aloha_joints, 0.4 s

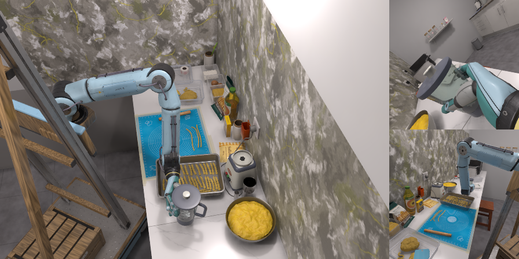R joints 61 71 -21 111 75 -63 90, 127 -670 129, -31 -94 -18, -95 31 0, 90, tips 13 -7 124, 21 101 126, 3 95 126, -13 95 122, -29 106 101. Torso joints 647. Camera -663 -1128 1547, 61 31 -73, 44 -90 -1
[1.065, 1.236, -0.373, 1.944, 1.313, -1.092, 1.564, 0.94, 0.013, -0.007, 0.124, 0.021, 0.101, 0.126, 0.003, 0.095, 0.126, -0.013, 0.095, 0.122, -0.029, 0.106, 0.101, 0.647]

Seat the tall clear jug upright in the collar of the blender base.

[1.057, 1.178, -0.388, 1.980, 1.305, -1.082, 1.545, 0.79, 0.016, 0.025, 0.127, 0.021, 0.088, 0.129, 0.004, 0.080, 0.124, -0.012, 0.092, 0.122, -0.028, 0.105, 0.101, 0.647]
